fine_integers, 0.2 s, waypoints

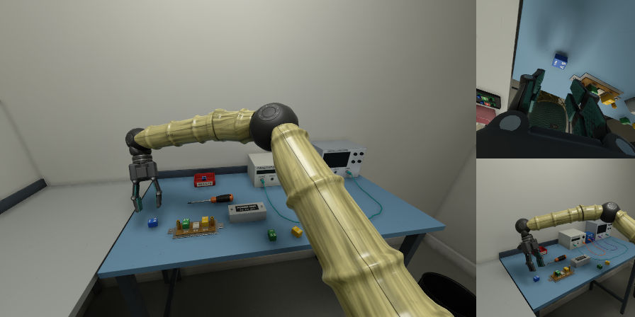R 680 204 102, -44 -8 -89, 18 -98 0, 50. Base. Camera 141 -17 483, 91 -17 -39, -18 -98 0
68022,20387,10209,30040,2655,-7160,4975,0,0,0

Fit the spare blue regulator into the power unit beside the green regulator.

67898,20580,9175,30149,2011,-7361,4978,-1,2,-3
